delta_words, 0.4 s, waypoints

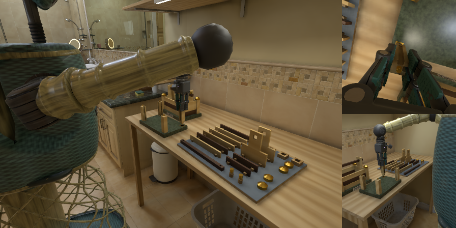R 52 353 1011, 0 100 -1, -62 0 79, 23. Base. Camera 491, -1 36 93, 100 3 0

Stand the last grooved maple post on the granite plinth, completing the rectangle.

R left 1 down 7 tipaway 0 close 22 B500500500
